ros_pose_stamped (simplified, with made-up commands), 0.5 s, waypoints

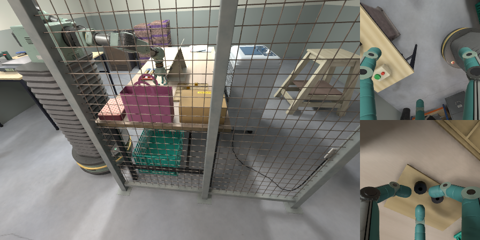R 182 -660 42, 0 0 -100, -99 -11 0, 34, tips 0 -25 133, 22 12 133, -21 12 132. L 467 413 270, 0 0 -100, 0 -100 0, 142, tips 0 82 147, 71 -41 147, -71 -41 147. Base. Camera -898 -1015 579, 76 16 -63, 17 -98 -5
right_pose: {position: {x: 0.1820, y: -0.6596, z: 0.0423}, orientation: {x: 0.745, y: -0.668, z: 0.000, w: 0.001}}
right_gripper: {position: 0.0338}
right_thumb: {thumb_x: 0.0000, thumb_y: -0.0249, thumb_z: 0.1332}
right_index: {index_x: 0.0220, index_y: 0.0123, index_z: 0.1328}
right_middle: {middle_x: -0.0211, middle_y: 0.0124, middle_z: 0.1323}
left_pose: {position: {x: 0.4675, y: 0.4132, z: 0.2700}, orientation: {x: -1.000, y: 0.001, z: 0.002, w: 0.001}}
left_gripper: {position: 0.1421}
left_thumb: {thumb_x: 0.0000, thumb_y: 0.0820, thumb_z: 0.1466}
left_index: {index_x: 0.0711, index_y: -0.0411, index_z: 0.1465}
left_middle: {middle_x: -0.0711, middle_y: -0.0410, middle_z: 0.1465}
base: {forward: 0.0000, left: 0.0000, turn_left: 0.000}

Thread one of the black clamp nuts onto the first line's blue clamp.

right_pose: {position: {x: 0.1809, y: -0.6610, z: 0.0115}, orientation: {x: 0.744, y: -0.668, z: 0.000, w: 0.001}}
right_thumb: {thumb_x: 0.0000, thumb_y: -0.0250, thumb_z: 0.1332}
right_index: {index_x: 0.0215, index_y: 0.0126, index_z: 0.1321}
right_middle: {middle_x: -0.0213, middle_y: 0.0126, middle_z: 0.1324}
left_pose: {position: {x: 0.4674, y: 0.4133, z: 0.2700}, orientation: {x: -1.000, y: 0.001, z: 0.002, w: 0.001}}
base: {forward: 0.0000, left: 0.0001, turn_left: 0.000}
